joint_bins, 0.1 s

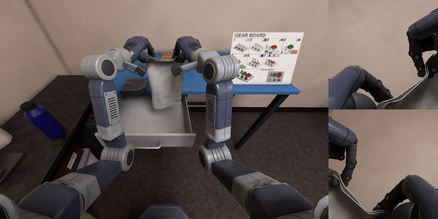R joints -9 53 -3 102 11 -70 -2, 623 -48 1103, 69 26 -68, 64 24 73, 0, tips 15 37 125, 24 49 125, 6 50 126, -10 43 56, -22 42 51. L joints -11 53 6 100 19 -72 -13, 624 58 1103, 66 -33 -68, -61 30 -74, 0, tips 16 -38 125, 25 -52 126, 9 -51 127, -10 -43 56, -22 -42 51. Torso joints 460. Base. Head 0 46. Camera 115 0 1323, 70 0 -72, 0 -100 0

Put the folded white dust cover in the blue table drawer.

127 123 127 137 126 125 130 0 128 128 128 128 128 128 128 128 128 128 128 128 128 128 128 127 122 128 137 128 125 129 0 128 128 128 128 128 128 128 128 128 128 128 128 128 128 128 128 128 128 128 128 128
